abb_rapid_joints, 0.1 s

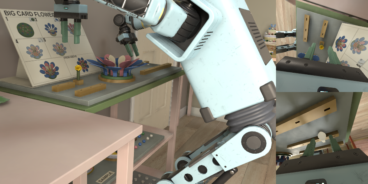R joints 127 37 -108 52 115 -110 24, 553 -367 873, -52 9 -85, -16 -99 -1, 46. L joints 153 58 -107 113 -71 93 144, 457 287 991, 0 0 -100, 100 1 0, 42. Torso joints 342. Base. Camera -244 1119 1085, 44 -86 -25, -88 -47 5
T_ROB_R: MoveAbsJ [126.9,37.1,-107.8,52.4,115.5,-110.1,24.1], vmax, fine, tool0;
T_ROB_R: g_MoveTo 45.9;
T_ROB_L: MoveAbsJ [153.3,57.5,-107.0,113.1,-70.7,92.8,144.3], vmax, fine, tool0;
T_ROB_L: g_MoveTo 41.6;
Set_torso [342.2];
Set_base [0.0,0.0,0.0];

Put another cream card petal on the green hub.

T_ROB_R: MoveAbsJ [126.5,38.5,-107.7,55.9,115.1,-108.5,26.0], vmax, fine, tool0;
Set_base [0.1,0.0,0.0];
